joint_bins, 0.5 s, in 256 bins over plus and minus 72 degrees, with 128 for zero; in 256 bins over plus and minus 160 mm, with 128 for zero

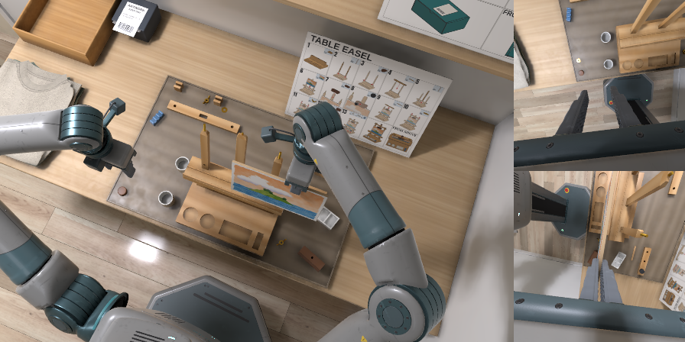R joints 141 19 -118 85 -35 97 -40, 517 -100 405, -19 -2 -98, 98 7 -19, 5. L joints 151 56 -113 122 132 -99 66, 390 298 366, 0 0 -100, 7 -100 0, 44. Torso joints 613. Camera 235 -135 1455, 25 12 -96, 43 -90 0

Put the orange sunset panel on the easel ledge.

116 112 128 119 127 119 132 0 128 128 128 128 128 128 128 87 128
